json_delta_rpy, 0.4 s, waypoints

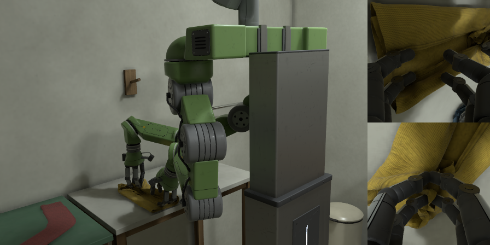R 563 110 41, 0 0 -100, -56 83 0, 0, tips 19 -3 146, 18 6 148, -18 9 148, -18 -6 146. L 403 99 30, 57 -2 -82, 82 -2 57, 37, tips 19 27 147, 18 -26 146, -18 -26 146, -18 26 146. Base. Camera -649 823 579, 76 -62 -20, -64 -77 -4

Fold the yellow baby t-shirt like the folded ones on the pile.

{"right": {"position": {"x": -1.8, "y": 3.9, "z": 0.9}, "grip": 0.22, "thumb": {"thumb_x": 0.1, "thumb_y": -19.7, "thumb_z": 0.6}, "index": {"index_x": 0.0, "index_y": 16.3, "index_z": -0.7}, "middle": {"middle_x": 0.0, "middle_y": 15.2, "middle_z": -0.4}, "ring": {"ring_x": 0.0, "ring_y": -17.9, "ring_z": 0.7}}, "left": {"position": {"x": -0.1, "y": 0.9, "z": -1.6}, "grip": 0.33, "thumb": {"thumb_x": 0.0, "thumb_y": 0.7, "thumb_z": -0.2}, "index": {"index_x": 0.0, "index_y": -3.9, "index_z": 0.6}, "middle": {"middle_x": 0.0, "middle_y": -2.2, "middle_z": -0.1}, "ring": {"ring_x": 0.0, "ring_y": -0.1, "ring_z": 0.1}}, "base": {"forward": -0.2, "left": 0.1, "turn_left": 0.0}}
